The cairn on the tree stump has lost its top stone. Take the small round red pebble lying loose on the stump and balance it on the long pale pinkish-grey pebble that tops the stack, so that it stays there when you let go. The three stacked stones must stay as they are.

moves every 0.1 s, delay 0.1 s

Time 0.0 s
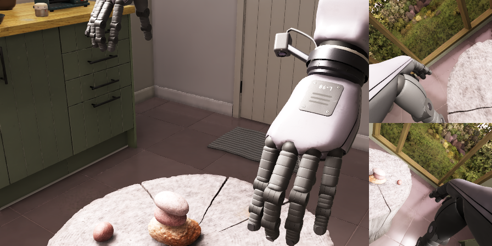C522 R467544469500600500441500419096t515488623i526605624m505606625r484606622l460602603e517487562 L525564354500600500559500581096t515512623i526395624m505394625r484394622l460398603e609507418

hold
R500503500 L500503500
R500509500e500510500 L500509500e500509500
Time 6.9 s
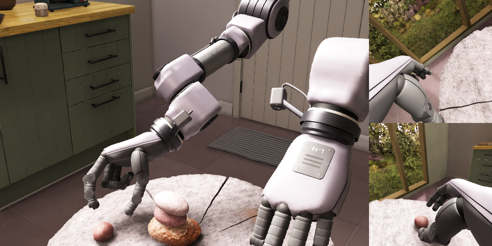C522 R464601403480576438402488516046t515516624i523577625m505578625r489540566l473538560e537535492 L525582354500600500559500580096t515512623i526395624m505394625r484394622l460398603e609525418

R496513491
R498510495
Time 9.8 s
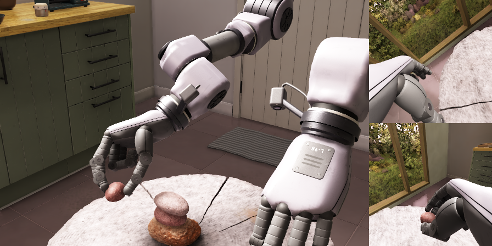C522 R472584401481576438402489517023t515527624i522564625m505566626r488541559l473539554e546538500 L525582354500600500559500580096t515512623i526395624m505394625r484394622l460398603e609525418

R541491506
R535501505
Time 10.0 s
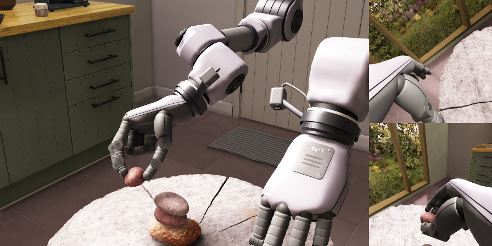C522 R481580402482576437402491517023t515527624i522564625m505566626r488541559l473539554e553539502 L525582354500600500559500580096t515512623i526395624m505394625r484394622l460398603e609525418

R527507504
R517508503
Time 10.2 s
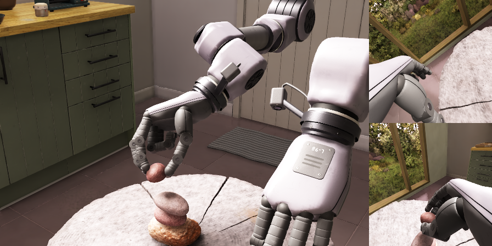C522 R488581403482576437402491517023t515527624i522564625m505566626r488541559l473539554e559540503 L525582354500600500559500580096t515512623i526395624m505394625r484394622l460398603e609525418

R509506501500500499500
hold
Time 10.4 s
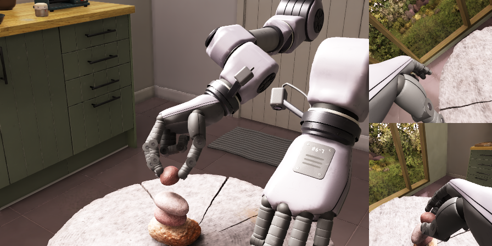C522 R491583404482576437402491517023t515527624i522564625m505566626r488541559l473539554e561540503 L525582354500600500559500580096t515512623i526395624m505394625r484394622l460398603e609525418

hold
hold
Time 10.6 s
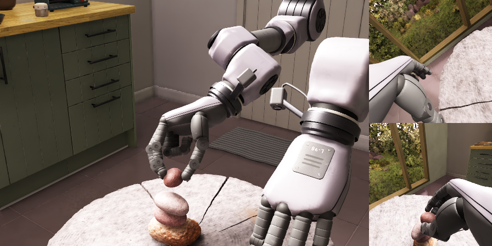C522 R492583404483576437402492517023t515527624i522564625m505566626r488541559l473539554e561540503 L525582354500600500559500580096t515512623i526395624m505394625r484394622l460398603e609525418

R499500499
R499501497
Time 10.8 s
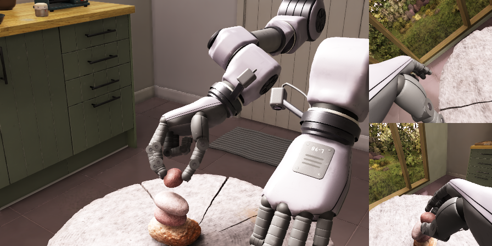C522 R491583404483576437402492517023t515527624i522564625m505566626r488541559l473539554e561540503 L525582354500600500559500580096t515512623i526395624m505394625r484394622l460398603e609525418

R498503494
R497505492
